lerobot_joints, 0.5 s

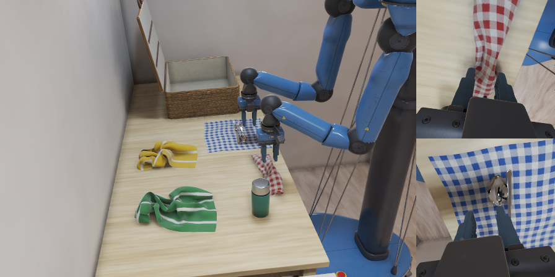R joints 5 0 112 0 -112 -95, 425 -244 81, 1 -1 -100, 100 -1 1, 34. L joints -27 3 111 0 -114 -64, 402 56 90, 0 0 -100, -100 1 0, 34. Torso joints 716. Base. Camera 700 1255 926, -5 -85 -52, -99 9 -6
{"right_j1.pos": 5.1, "right_j2.pos": 0.1, "right_j3.pos": 112.2, "right_j4.pos": 0.0, "right_j5.pos": -112.0, "right_j6.pos": -94.6, "right_grip.pos": 37, "left_j1.pos": -26.8, "left_j2.pos": 2.9, "left_j3.pos": 110.7, "left_j4.pos": 0.1, "left_j5.pos": -113.7, "left_j6.pos": -63.6, "left_grip.pos": 36, "t1.pos": 716.0, "forward.pos": 0.0, "left.pos": 0.0, "turn_left.pos": 0.0}

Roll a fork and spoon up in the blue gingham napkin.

{"right_j1.pos": 5.0, "right_j2.pos": 0.1, "right_j3.pos": 112.2, "right_j4.pos": 0.0, "right_j5.pos": -112.0, "right_j6.pos": -94.4, "right_grip.pos": 37, "left_j1.pos": -26.6, "left_j2.pos": 2.9, "left_j3.pos": 110.8, "left_j4.pos": 0.1, "left_j5.pos": -113.7, "left_j6.pos": -63.8, "left_grip.pos": 36, "t1.pos": 716.0, "forward.pos": 11.1, "left.pos": -115.9, "turn_left.pos": -0.2}
